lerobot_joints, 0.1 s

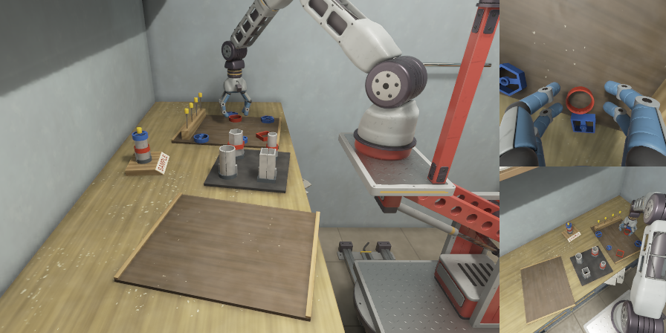R joints 45 50 85 0 45 -61, 724 -450 55, 0 1 -100, 96 27 0, 66, tips 18 -41 147, 18 41 147, -18 41 147, -18 -41 147. Torso joints 441. Base. Camera 672 915 531, -1 -88 -48, -100 0 1
{"j1.pos": 44.7, "j2.pos": 49.7, "j3.pos": 85.4, "j4.pos": 0.4, "j5.pos": 45.3, "j6.pos": -60.6, "grip.pos": 52, "thumb_x.pos": 18.2, "thumb_y.pos": -41.1, "thumb_z.pos": 146.9, "index_x.pos": 18.4, "index_y.pos": 40.8, "index_z.pos": 146.5, "middle_x.pos": -18.4, "middle_y.pos": 41.2, "middle_z.pos": 146.6, "ring_x.pos": -18.4, "ring_y.pos": -41.3, "ring_z.pos": 146.6, "t1.pos": 440.8, "forward.pos": 0.0, "left.pos": 0.0, "turn_left.pos": 0.0}

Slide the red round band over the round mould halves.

{"j1.pos": 45.8, "j2.pos": 51.8, "j3.pos": 81.9, "j4.pos": -0.1, "j5.pos": 46.3, "j6.pos": -61.0, "grip.pos": 53, "thumb_x.pos": 18.1, "thumb_y.pos": -41.3, "thumb_z.pos": 147.0, "index_x.pos": 18.4, "index_y.pos": 41.8, "index_z.pos": 146.5, "middle_x.pos": -18.4, "middle_y.pos": 41.6, "middle_z.pos": 146.3, "ring_x.pos": -18.4, "ring_y.pos": -41.8, "ring_z.pos": 146.7, "t1.pos": 440.8, "forward.pos": 0.0, "left.pos": -0.2, "turn_left.pos": 0.0}
